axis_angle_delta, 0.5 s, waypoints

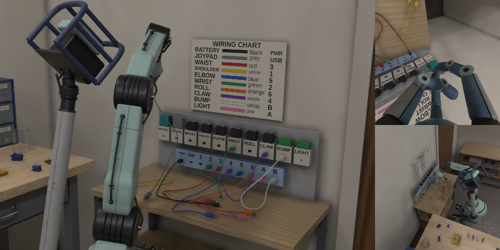R 435 236 418, 39 50 -77, 49 60 63, 20, tips 0 28 101, 12 2 142, -14 3 143. Base. Camera -942 -800 652, 83 51 -22, 53 -85 1

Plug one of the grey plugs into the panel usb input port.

position: 1.2 -0.5 10.2; rotation: 0.78 -0.63 0.00 9.9; gripper: 0.5; index: -1.7 -0.2 -1.0; middle: 1.9 -0.1 -0.9
base: 0.0 0.0 0.0
